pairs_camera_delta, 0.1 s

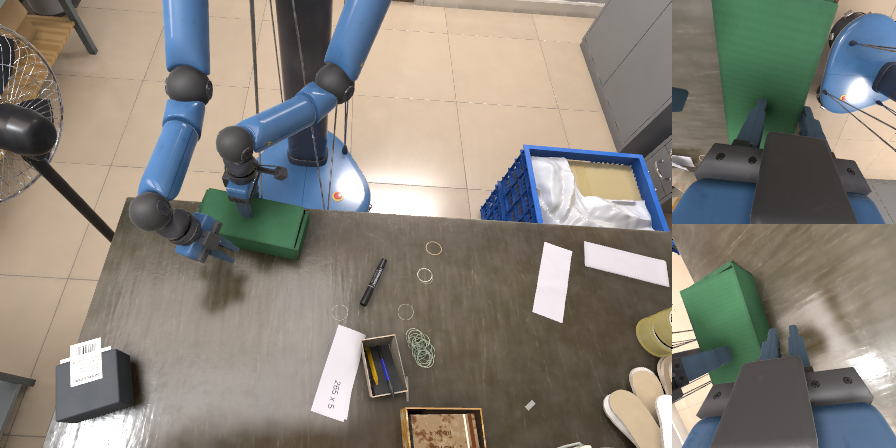R -248 68 952, 47 41 78, -35 90 -26, 16. L -216 -52 1025, -5 49 87, 19 -85 49, 49. Base. Camera 973, 5 -47 -88

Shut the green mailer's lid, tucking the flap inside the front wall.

R: position x=+1 y=-4 z=-14 rotation rx=-0.1 ry=-0.1 rz=+0.3 | L: position x=+0 y=+3 z=+6 rotation rx=+2.8 ry=+0.6 rz=-0.2 grip=+1 | base forward=+0 left=+0 turn_left=+0.0
